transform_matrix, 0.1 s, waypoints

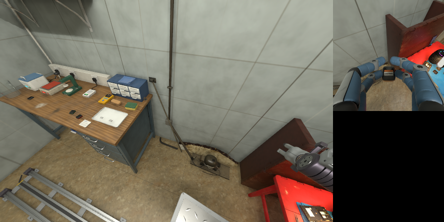R 736 -179 447, 71 -25 -65, -33 -94 0, 10, tips 18 -14 143, 18 12 143, -18 22 146, -18 -22 146. Base. Camera 240 230 965, 61 35 -71, 50 -87 0
matrix: 0.614 -0.335 0.715 0.736 -0.218 -0.942 -0.254 -0.179 0.759 0.000 -0.651 0.447; gripper: 0.010; thumb: 0.018 -0.014 0.143; index: 0.018 0.012 0.143; middle: -0.018 0.022 0.146; ring: -0.018 -0.022 0.146
base: 0.000 0.000 0.000

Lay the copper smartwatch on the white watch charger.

matrix: 0.614 -0.334 0.716 0.736 -0.218 -0.943 -0.253 -0.179 0.759 -0.001 -0.651 0.447; gripper: 0.009; index: 0.018 0.011 0.142; middle: -0.018 0.010 0.142; ring: -0.018 -0.009 0.142
base: -0.005 0.028 0.046
